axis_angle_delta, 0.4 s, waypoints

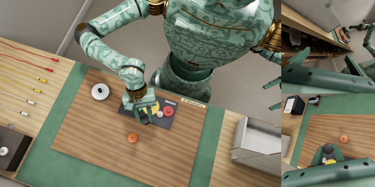R 565 -111 952, 41 39 -82, 45 -87 -19, 31. L 234 364 826, 66 -69 -29, -40 -65 65, 110. Base. Camera 764 -58 1739, -34 -12 -93, -37 93 1

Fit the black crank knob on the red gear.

right position: -0.4 0.5 0.1; rotation: 0.30 0.12 0.95 1.0; gripper: 0.0
left position: 0.1 0.1 -9.3; rotation: -0.71 0.35 0.62 7.4
base: 0.0 0.0 0.0
